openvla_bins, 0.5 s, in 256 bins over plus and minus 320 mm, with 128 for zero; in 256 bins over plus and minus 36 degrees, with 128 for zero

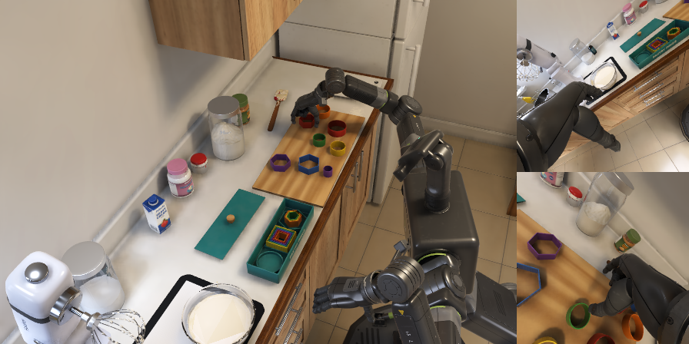R 177 -187 1965, 6 73 68, -94 -18 28, 48, tips 15 3 125, 15 90 126, 6 43 74, -10 40 66, -22 39 60. L 199 311 1178, 6 72 69, 90 26 -35, 96, tips 15 12 123, 21 -106 124, 4 -106 125, -13 -107 122, -28 -104 102. Base. Camera 1331, -6 -72 -69

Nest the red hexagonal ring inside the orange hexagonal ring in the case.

135 109 162 130 160 157 129 128 128 128 128 128 128 128 128 128 128 128 128 128 128 128 128 128 128 128 128 128 255 128 128 128 128 128 128 128 128 128 128 128 128 128 128 128 128 128 128
